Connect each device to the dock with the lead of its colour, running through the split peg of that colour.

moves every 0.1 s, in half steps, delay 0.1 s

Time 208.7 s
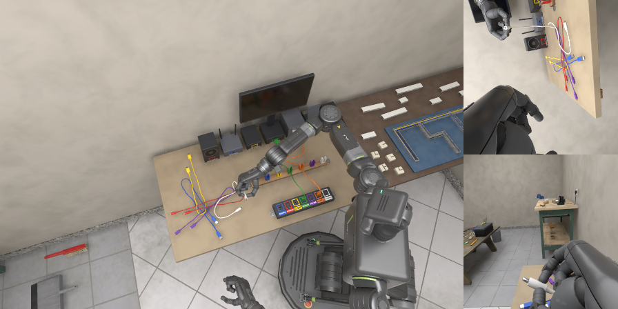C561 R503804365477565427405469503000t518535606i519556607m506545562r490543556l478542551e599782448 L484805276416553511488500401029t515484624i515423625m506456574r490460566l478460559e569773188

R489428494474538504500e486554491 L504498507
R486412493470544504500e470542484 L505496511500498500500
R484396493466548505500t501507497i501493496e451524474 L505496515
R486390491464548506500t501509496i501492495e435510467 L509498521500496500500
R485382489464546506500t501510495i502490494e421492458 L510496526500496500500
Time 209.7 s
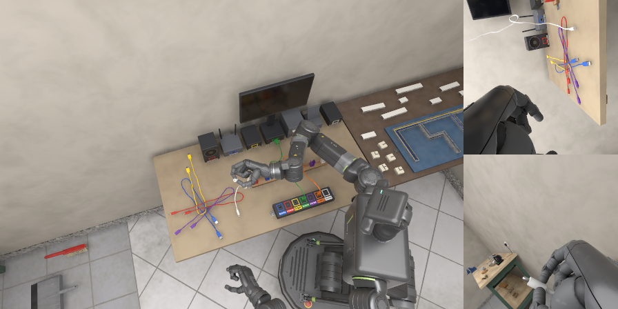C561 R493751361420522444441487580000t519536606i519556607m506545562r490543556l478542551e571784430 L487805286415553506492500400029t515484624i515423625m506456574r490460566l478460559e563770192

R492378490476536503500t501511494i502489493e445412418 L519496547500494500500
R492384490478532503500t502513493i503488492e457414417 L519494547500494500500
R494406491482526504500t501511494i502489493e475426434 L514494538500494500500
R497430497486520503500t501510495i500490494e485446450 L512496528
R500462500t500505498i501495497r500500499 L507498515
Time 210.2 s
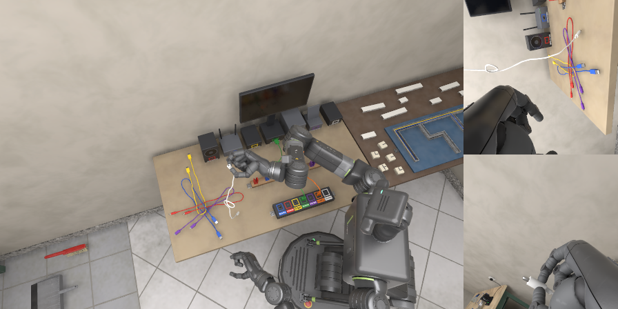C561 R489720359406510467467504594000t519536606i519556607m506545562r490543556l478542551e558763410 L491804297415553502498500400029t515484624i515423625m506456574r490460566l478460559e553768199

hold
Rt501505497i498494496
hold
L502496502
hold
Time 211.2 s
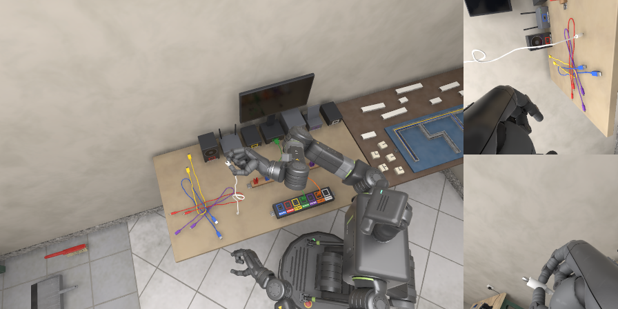C561 R489716359405509471471506596000t519535606i519556607m506545562r490543555l478542551e557759407 L492804299415553501499500400029t515484624i515423625m506456574r490460566l478460559e552767200

hold
hold
hold
hold
hold
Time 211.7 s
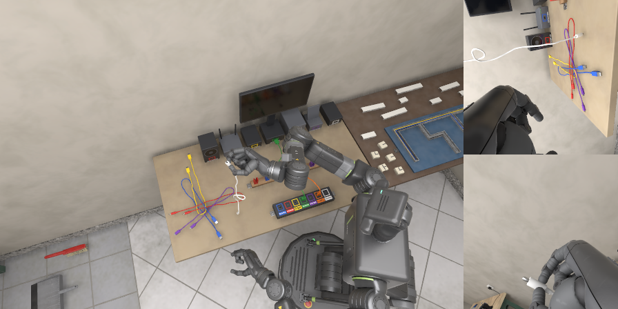C561 R489716359405509471471506596000t519535606i519556607m506545562r490543555l478542551e557759407 L492804299415553501499500400029t515484624i515423625m506456574r490460566l478460559e552768200

hold
hold
hold
hold
hold
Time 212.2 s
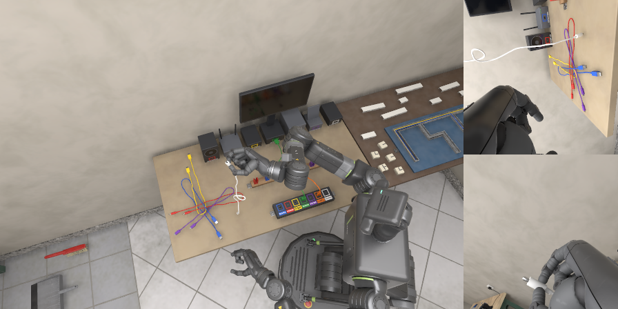C561 R489716359405509471471506596000t519535606i519556607m506545562r490543555l478542551e557759407 L492804299415553501499500400029t515484624i515423625m506456574r490460566l478460559e552768200

hold
hold
hold
R503490503504498501500 L512496528500496500500
R503482505507496503500 L520496555500492500500
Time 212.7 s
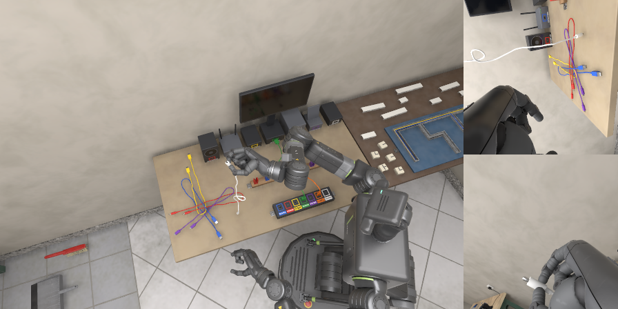C561 R489716359405509471471506596000t519535606i519556607m506545562r490543555l478542551e557759407 L492804299415553501499500400029t515484624i515423625m506456574r490460566l478460559e552768200

R504470509509496502500 L527494578500490500500
R504460509509496502500 L529494586500490502500e433476584
R505450503507496503500 L529494578500490502500e441476587
R506450501 L526494562500492500500
R506450499 L522496553500492500500
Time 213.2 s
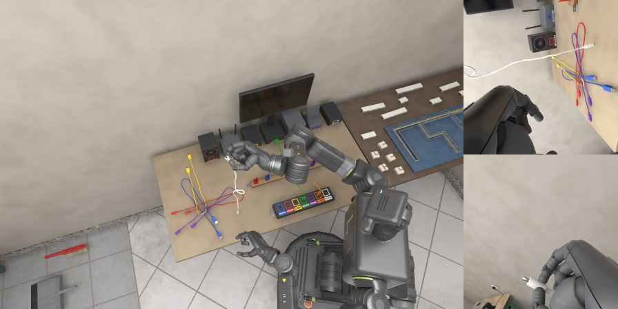C561 R489708360406509468468499595000t519535606i519556607m506545562r490543555l478542551e559755407 L498803317415553494507500400029t515484624i515423625m506456574r490460566l478460559e537763218

R504452499 L519494549500492500500
R502454500e507468486 L519496547500494500500
R502452502e509466486 L519496549500494500500
R504440501e510462479 L522494561500492502500
R504426501e512456471 L528496572500490500500
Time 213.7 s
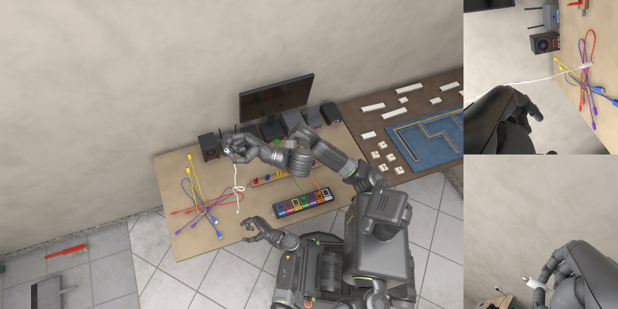C561 R489695360406509468467499595000t519535606i519556607m506545562r490543555l478542551e560747403 L503803330416553489514500401029t515484624i515423625m506456574r490460566l478460559e529760236

R504402501e519438457 L532492591500488500500
R504388501e527428445 L538492606500486500500
R506382499t500506498e534424433 L541492614500486500500
R506388499t500508497i501492496e541426425 L540494606500486500500
R505406497t501509496i502491495e544436429 L533492587500490502500
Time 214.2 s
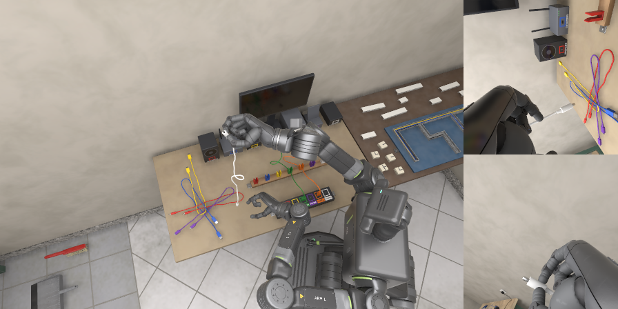C561 R489670360406510467467499594000t519535606i519556607m506545562r490543555l478542551e566730390 L511802354418553479525500403029t515484624i515423625m506456574r490460566l478460559e526758271

R503430497t501511495i502490494 L526494562500492502500e513526579
R502464498t501512493i502488492 L513496530e502532536
Rt501514492i502487491
R499498496 L500498498
Rt502515493i501485491
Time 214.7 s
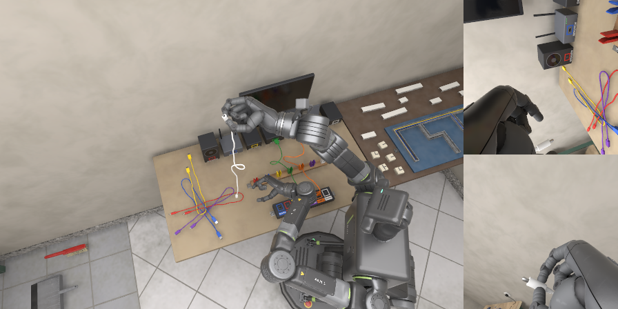C561 R489656360406510467467499594000t518536606i520556608m506545562r490543555l478542551e574719377 L517801368420553473531500405029t515484624i515423625m506456574r490460566l478460559e529761288

hold
hold
hold
R503498495
R503498493 L501498496
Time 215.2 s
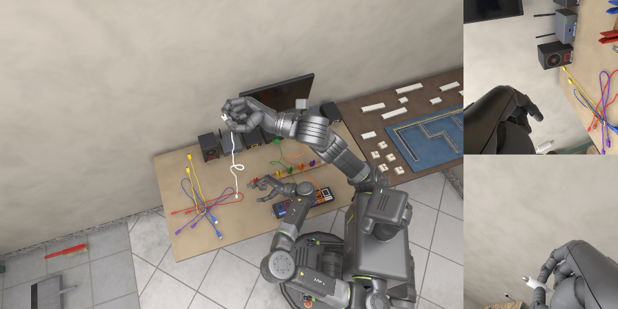C561 R489655360406509468467499595000t518536606i520556608m506545562r490543555l478542551e574719378 L517801368419553474531500405029t515484624i515423625m506456574r490460566l478460559e529761288

hold
hold
hold
Rt502510494i502489492
Rt501506497i500493495
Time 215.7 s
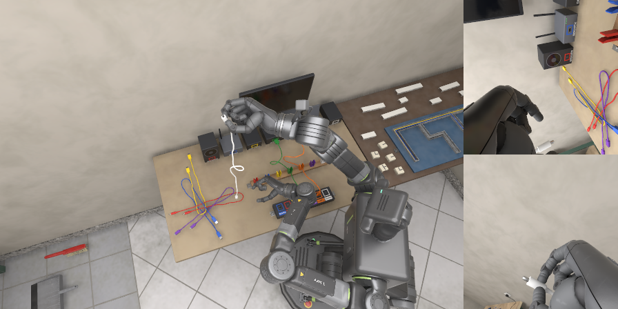C561 R489655360406509468467499595000t518536606i520556608m506545562r490543555l478542551e574719377 L517801368419553474531500405029t515484624i515423625m506456574r490460566l478460559e529761288

hold
hold
hold
hold
hold
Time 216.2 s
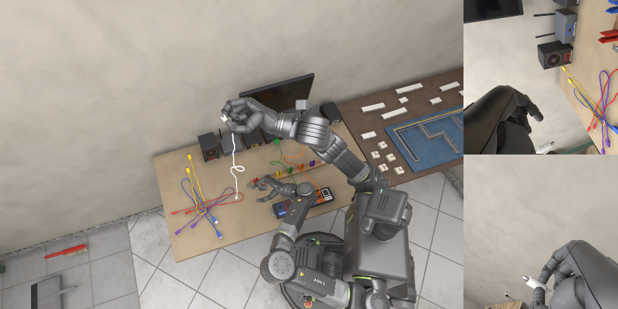C561 R489655360406509468467499595000t519536606i519556608m506545562r490543555l478542551e574719377 L517801368419553474531500405029t515484624i515423625m506456574r490460566l478460559e529761288

hold
hold
hold
hold
hold
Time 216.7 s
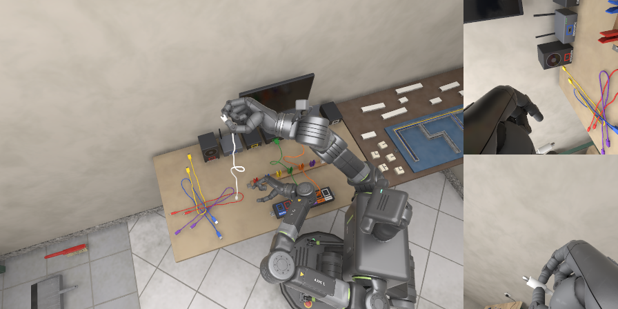C561 R489655360406509468467499595000t519536606i519556608m506545562r490543555l478542551e574719377 L517801368419553474531500405029t515484624i515423625m506456574r490460566l478460559e529761288

hold
L482512494506500499500t500495500i500504500e486536483
L462528488514500497500e475560460
L438548481521502495500t500495500i500504500
L427554477523502495500t500496500i500504500
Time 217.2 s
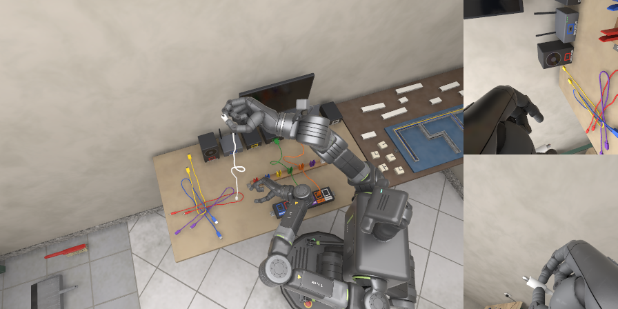C561 R490656360406509468467499595000t519536606i519556608m506545562r490543555l478542551e574719377 L513804367420555476531504405025t515481624i515426625m506456574r490460566l478460559e527768284

L427552473520502496500t500495499i500506499r500500499
L431540476516500497500t499500500i500501500
L445524481t500496499i500505499
L460514486t501486497i501514497m501500498r500500498l501500498
L480506494t500498500i500502500m500500501r500500501l500501500
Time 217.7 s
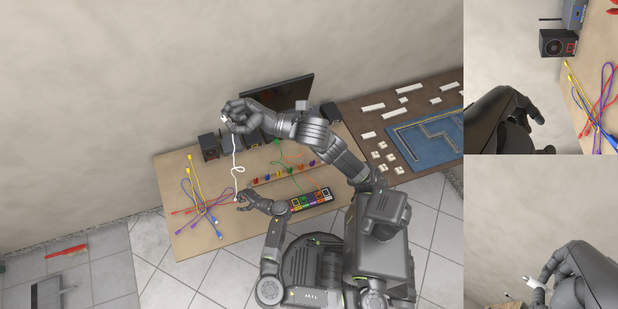C561 R489655359406509468467499595000t519536606i519556608m506545562r490543555l478542551e574719377 L494816362422561485531517406018t515476624i516430625m506456574r490460566l478460559e523780270

Lt501491498i501508498m500500499r500500499l500500499
Lt499509502i499491502m500500502r500500501l500500501
hold
Lm500500501
hold
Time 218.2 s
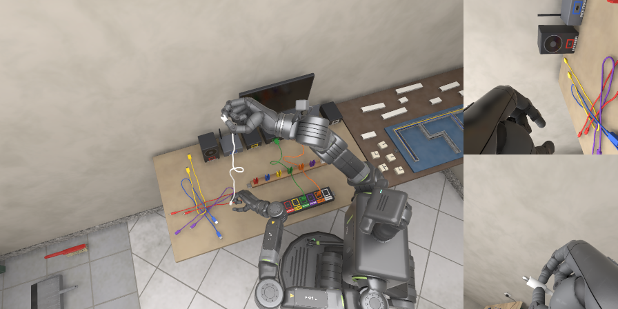C561 R489655359406509468467499595000t519536606i519556608m506545562r490543555l478542551e574719377 L491818361422561485531517406014t515473624i516432625m506456574r490460565l479461559e522781269

hold
L502496502
hold
hold
hold
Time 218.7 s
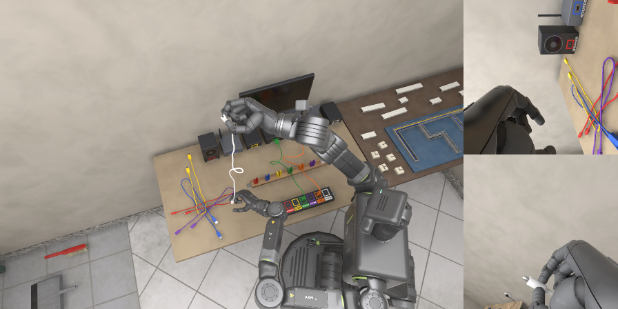C561 R489655359406509468467499595000t519536606i519556608m506545562r490543555l478542551e574719377 L492817362422561486531517406019t515477624i515430625m506456574r490460566l479461559e522781269

hold
hold
hold
hold
hold
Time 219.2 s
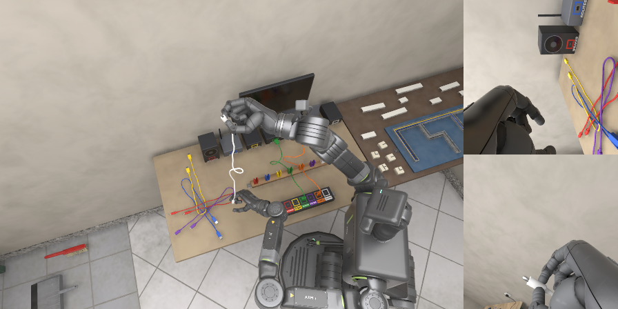C561 R489655359406509468467499595000t519536606i519556608m506545562r490543555l478542551e574719377 L492817362422561486531517406019t515477624i515430625m506456574r490460566l479461559e522781269

L526492507e502490510
L552482515e503486524
L573464523e504478536
L579448526497500503500e509468549
L564422521495500507500e512450544
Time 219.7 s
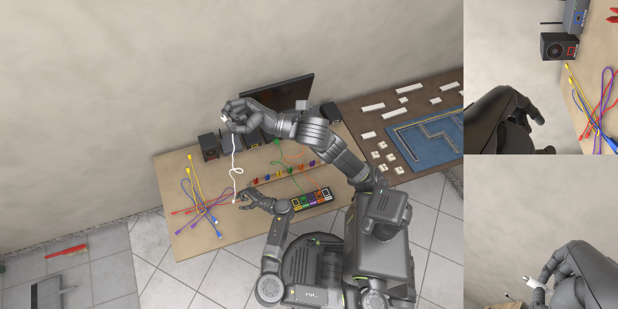C561 R489656359406509468467499595000t519536606i519556608m506545562r490543555l478542551e574719377 L500814364422561486531517406019t515477624i515430625m506456574r490460566l479461559e523778273

L539408512493498508500
Rt500506497i502492495 L524418505493498506500
L515436503495498505500
L508466500
L504488499498500502500
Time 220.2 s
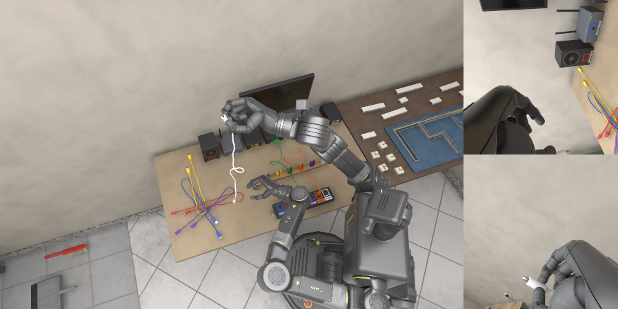C561 R489655360406509468467499595000t519535606i519556608m506545562r490543555l478542551e574719377 L511794368419556482531514406019t515477624i515430625m506456574r490460566l479461559e526766281

hold
hold
hold
hold
L502498498
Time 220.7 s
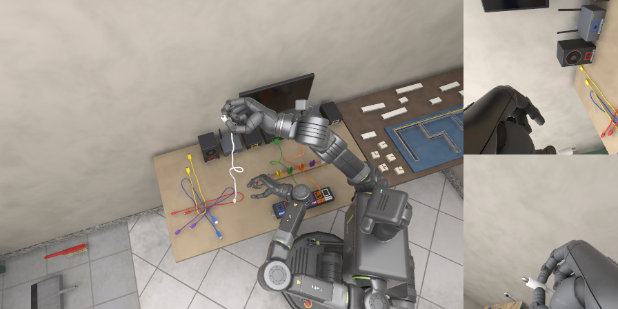C561 R489656360406509468467499595000t519535606i520556608m506545562r490543555l478542551e574719377 L511793368418555482531514406019t515477624i515430625m506456574r490460566l479461559e526765282

hold
hold
L502498498
hold
hold
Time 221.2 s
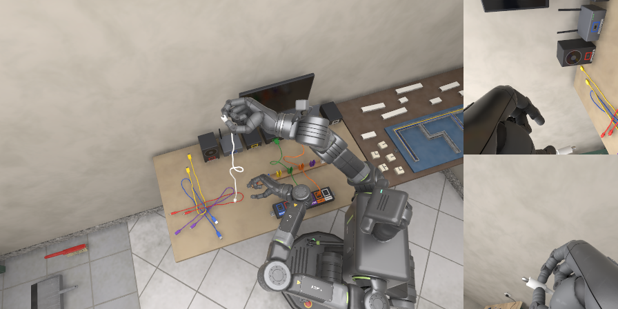C561 R489655359406509468467499595000t519535606i520556608m506545562r490543555l478542551e574719377 L511793368418555482530514406019t515477624i515430625m506456574r490460566l479461559e526765282

L483502489498500500500
L463508480
L445514471496500501500
L438514471e491510457
L445512475e494504464
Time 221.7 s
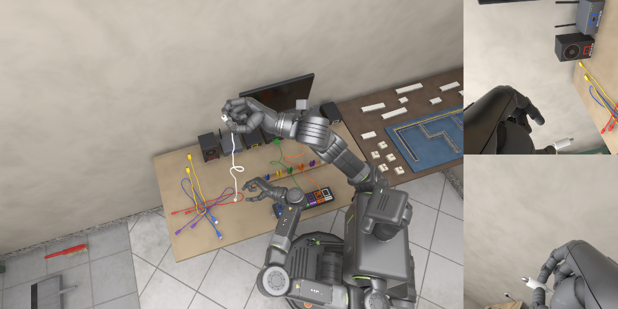C561 R489655360406509468467499595000t519535606i520556608m506545562r490543555l478542551e574719377 L504795364418554481531512406019t515477624i515430625m506456574r490460566l479461559e525767276

L459506482500500502500
L482502492
L495500497
hold
hold
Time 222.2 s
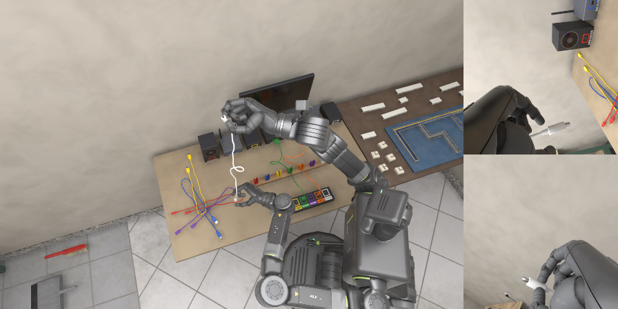C561 R489655359406509468467499595000t519535606i520556608m506545562r490543555l478542551e574719377 L494797361418554481530512405019t515477624i515430625m506456574r490460566l479461559e524768271

hold
L504498499t500499500
L507498503501498504500t500495500i499504500
L510498506502498508500
Lt500496500i500505500
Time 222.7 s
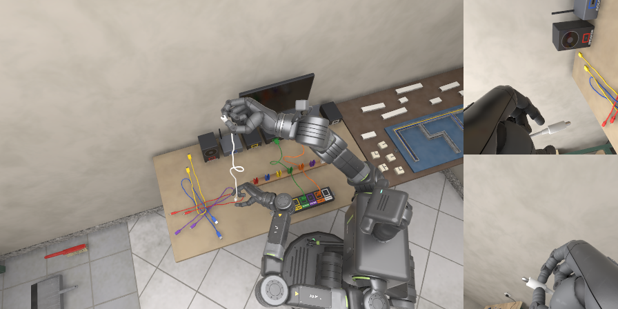C561 R489655359406509468467499595000t519535606i520556608m506545562r490543555l478542551e574719377 L495797361417553480531513406017t515476624i515430625m506456574r490460566l479461559e524768271

Lt500496500i500505500
Li501505500
Lt500496500i501505500
Lt500497500i501505500
Lt500496500i500505500
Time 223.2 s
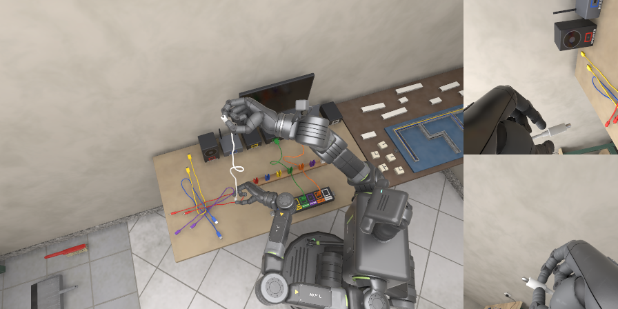C561 R489655359406509468467499595000t519535606i520556608m506545562r490543555l478542551e574719377 L495797361416551480531514406007t515469624i516438625m506456574r490460566l479461559e524768272

Lt500496500i500505500
Lt500496500i500505500
Lt500496500i501505500
Lt500496500i501506500
Lt500499500i500503500
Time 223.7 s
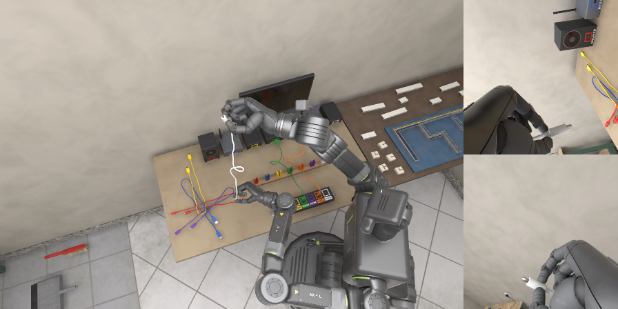C561 R489655359406509468467499595000t518535606i520556608m506545562r490543555l478542551e574719377 L495797361416551480531514406000t515464624i516445626m506456574r490460566l479461559e524768272

Lt501495498i501507497m500500499r500500499
Lt501487496i502514495m500500497r500500497l500500497
Lt501483494i503517493l501500497
Lt501484495i503516494m500500497r500500497
Lm500500497r500500497l501499498
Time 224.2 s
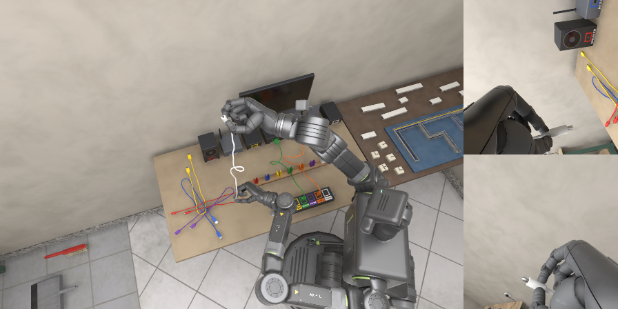C561 R489655359406509468467499595000t518535606i520556608m506545562r490543555l478542551e574719377 L495797361416551480531514406000t515463624i516447626m506456572r490460563l479461557e524768272

Lm500500497l500500498
Lm500500497r500500497l500500498
Lm500500497r500500497l500500498
hold
Lm500500497r500499498l500499498
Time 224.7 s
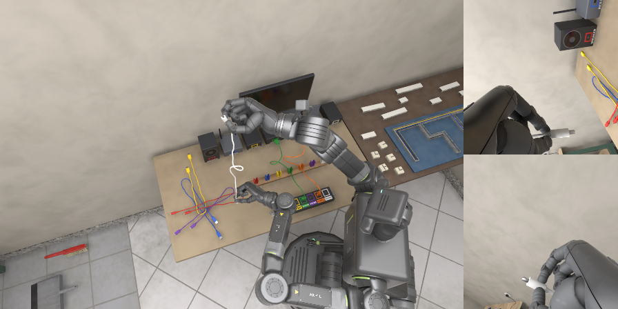C561 R489655359406509468467499595000t518535606i520556608m506545562r490543555l478542551e574719377 L495797361416551480531514406000t515463624i519448626m506456567r490460559l479460553e524768272

B500500499
B500501494
Lm500499498r500499499l500499499 B500503484
B501505472
B501507462
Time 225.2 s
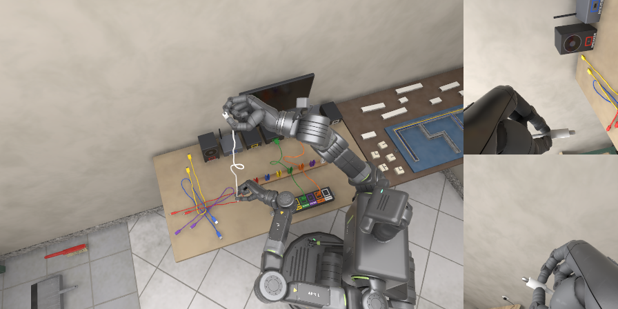C561 R491655363405509471470499596000t518535606i520556608m506545562r490543555l478542551e575719378 L497797365416551483528514405000t515463624i519448626m506456563r490459557l478459552e523768274

Lr499499499 B501509452
B501510444
B502512435
B502513430
B503513426
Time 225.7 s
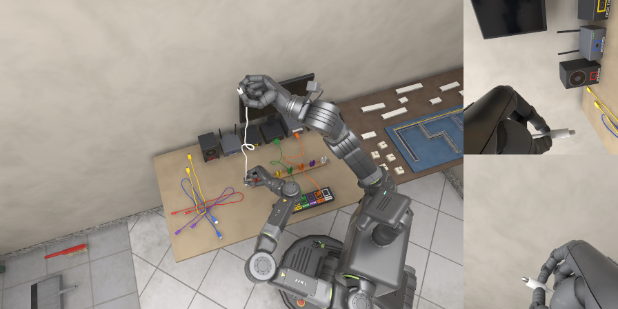C561 R501655384401509490490499600000t518535606i520556608m506545562r490543555l478542551e586719381 L507797384414551500508514401000t515463624i519448626m506455563r490458556l478458551e515768289

B503514422
B503515419
B502515419
B502514420
B502513425
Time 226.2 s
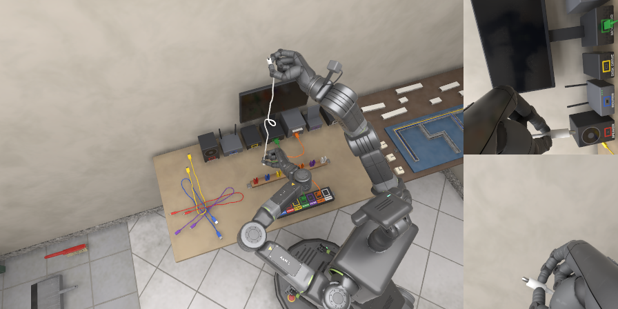C561 R523656410402509519519499598000t518535606i520556608m506545562r490543555l478542551e603719383 L529797408418551525479514403000t515463624i519448626m506455563r490458556l478458551e509768314

B503513429
Rt502506498 B502512433
B502511440
B501509449
B501507460
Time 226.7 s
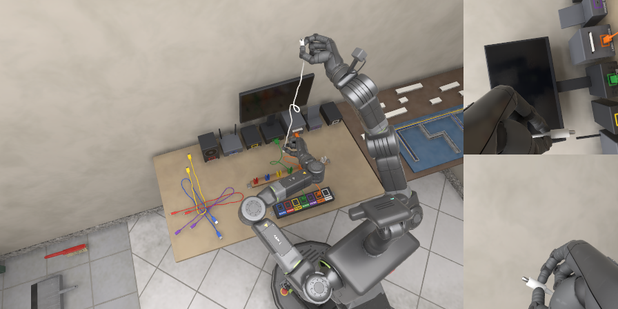C561 R547656426410509543543499590000t519535606i520555608m506545562r490543555l478542551e618719380 L552797423426551544456514411000t515463624i519448626m506455563r490458556l478458551e510768338

B501505470
B501504479
hold
hold
hold
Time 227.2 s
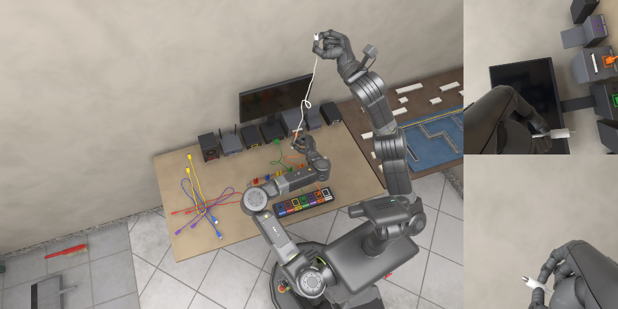C561 R555656430414509550550499586000t519535607i520555608m506545562r490543555l478542551e624719378 L561797427430551550449514415000t515463624i519448626m506455563r490458556l478458551e512768347

hold
hold
hold
R514518509500502500500 L515506484498506500500
R529538522500504498500t500506498i500494497 L530516469498514500500t502484494i501517493r500499499
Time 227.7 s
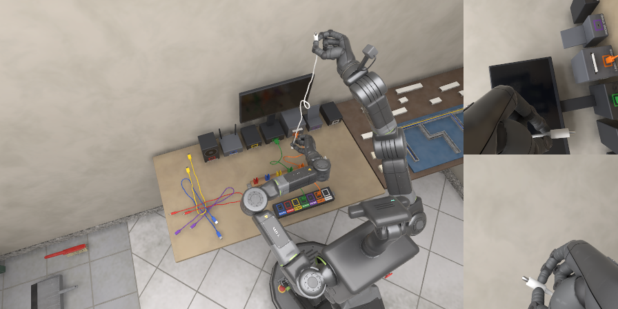C561 R555656430414509550550499586000t519535607i520555608m506545562r490543555l478542551e624719378 L561797426430551551449514415000t515462624i519448626m506455563r490458556l478458551e512768346

R547560539497506497500 L548526457496524501500
R557572545497506497500i501493496 L556532449494528501500
R560582550497508497500t500505498i501495497 L563536441492530502500e496510499
R560582550497508497500i501494496 L564536439494532501500e500506500
R560582548497508497500t501507497i501493496 L564536439494532501500
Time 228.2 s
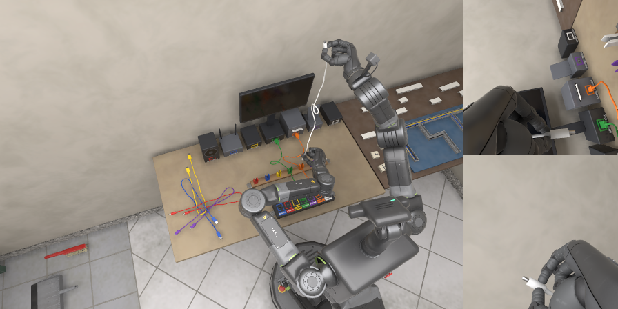C561 R569674441418512555556499583000t519535607i519556608m506545562r490543555l478542551e636733396 L575805414443553563430509429000t514463624i518448626m506455563r490457556l478458551e510771346

R562584548497508495500t501507496i502492495e568564549 L564536437492532502500
R562584548497508495500t501508496 L564538439492532502500
R560582548497508497500t501509496i502491495 L563536441494532501500
R558582549497508497500t501507497i501492495 L561536442494532499500
R555582547497508495500t500504499i500495497e564560519 L557538442492530500500
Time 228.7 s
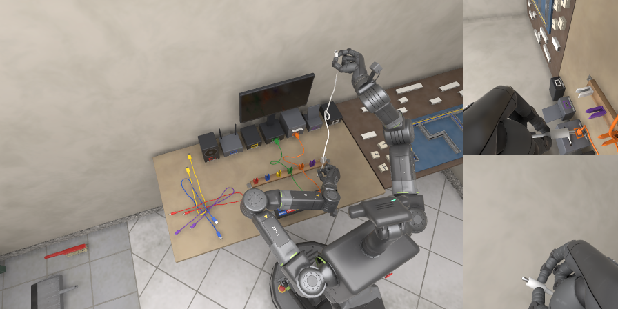C561 R586698455423516561562499579000t519535606i520555608m506545562r490543555l478542551e653751409 L593816399463556574412505453000t514463624i518448626m506455563r490457556l478458551e512775347

R550582540497506497500r500500501 L550550448494526501500
R540582532497506497500t500503498i500496497m500500501l500500501 L542562458496522501500e517536511
R525574519t500504498 L527570474496514501500
R510564508r500500501 L513572485498508500500
R502552500 L502568491
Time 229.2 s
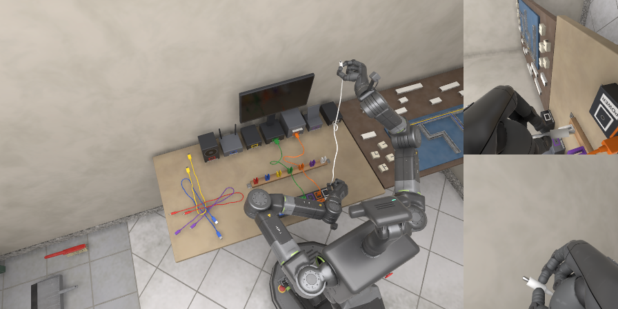C561 R597719465426520564566499575001t519535607i519556608m506545563r490543556l478542551e667767412 L605831389477559577405502470000t514462624i518448626m506455563r490457556l478458551e515784350

R499540496e524526499 L499556496
R499520496 L500530498
hold
hold
hold
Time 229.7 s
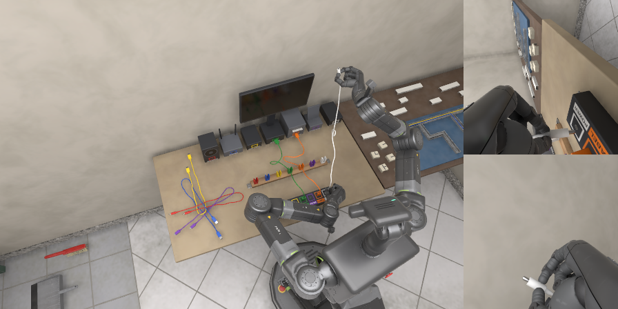C561 R597727465426520565566499575001t519535607i519556608m506545563r490543557l478542552e672772412 L605841388478559577404502471000t514462624i518448626m506455563r490457556l478458551e516794349

L498498498
hold
L498498498
R497496497 L498498498t502483494
hold
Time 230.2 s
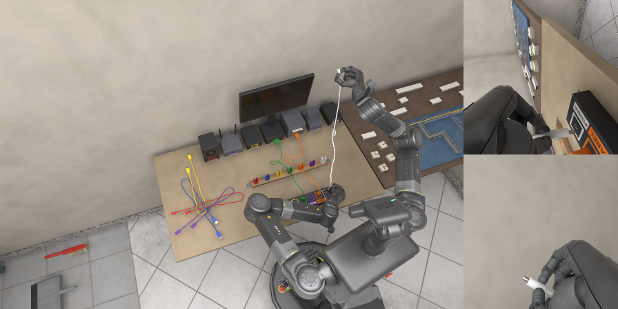C561 R597727465426520564566499575001t519535607i519556608m506545563r490543557l478542552e672772412 L605841388478559577404502471000t514462624i518448626m506455563r490457556l478458551e516794349

hold
hold
L498496500496500491500
L498496500494500483500
L496498501494500481500
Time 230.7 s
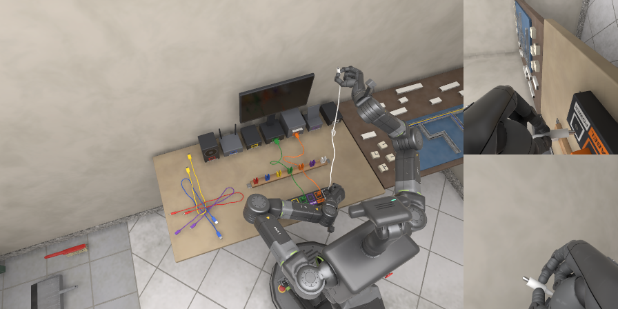C561 R597727465426520564566499575001t519535607i519556608m506545563r490543557l478542552e671772412 L604841389480562576405505471000t514462624i518448626m506455563r490457556l478458551e515794348

L496498501494500483500
Le490500492
L500496498499500496500
L502496498
hold
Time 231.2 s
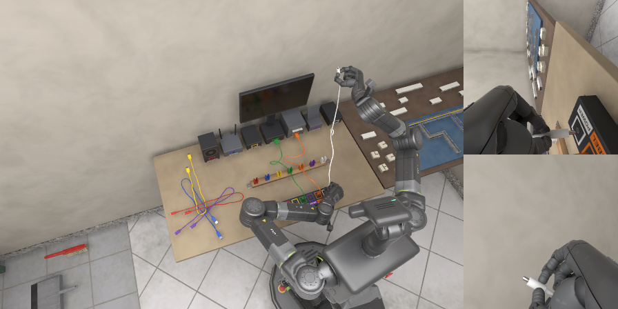C561 R597727465426520564566499575001t519535607i519556608m506545563r490543557l478542552e671772412 L604841389486566574406514470000t514462624i518448626m506455563r490457556l478458551e511796345

hold
hold
hold
L501498496
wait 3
L499498496510500498500
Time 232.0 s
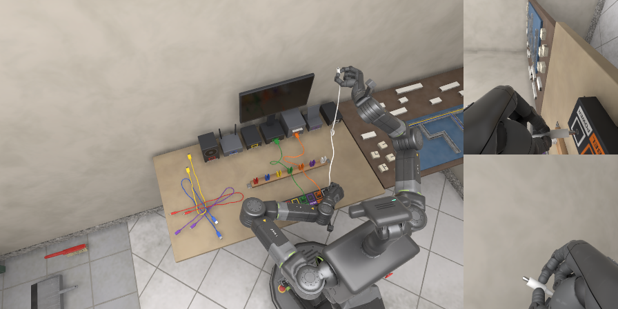C561 R597727465426520564566499575001t519535607i519556608m506545563r490543557l478542552e671772412 L605841389486566574406514470000t514462624i518448626m506455563r490457556l478458551e511796345

L499500494520500496500
L497504495529502494500
L497504495535502492500
L496502493531502493500
L499500494523502495500
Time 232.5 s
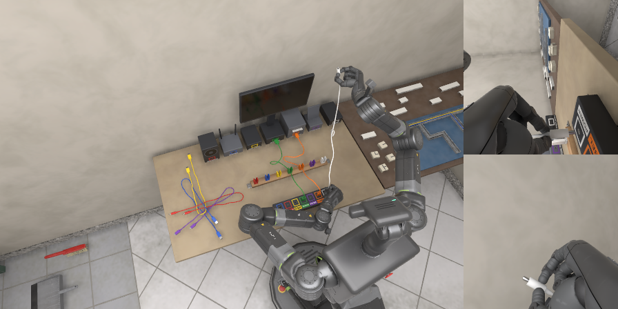C561 R597727465426520564566499575001t519535607i519556608m506545563r490543557l478542552e671772412 L604842389490551585406523475000t514462624i518448626m506455563r490457556l478458551e509807340

L499500496514502499500
hold
R500498498
hold
L500498498
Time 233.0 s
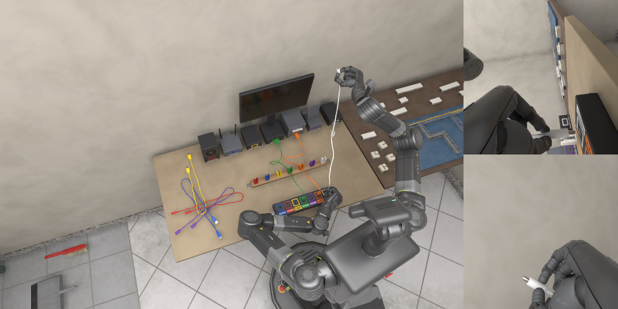C561 R597727465426520564566499575001t519535607i519556608m506545563r490543557l478542552e671772412 L604842388492542591406528479000t514462624i518448626m506455563r490457556l478458551e508812337

L500500500504500499500e502504502
L500504500508500498500e503512497
L500508498508500498500e503514495
L499510496
L499510496
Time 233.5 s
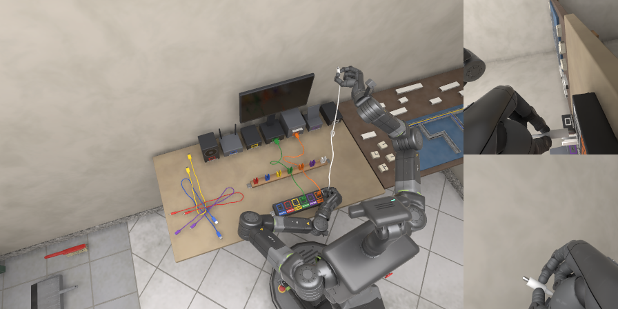C561 R597727465426520564566499575001t519535607i519556608m506545563r490543557l478542552e671772412 L605843389492538592407529480000t514462624i518448626m506455563r490457556l478458551e508814337

L500508498
L500506498
hold
hold
hold
Rt500505498i501496499m500499501 L497502497
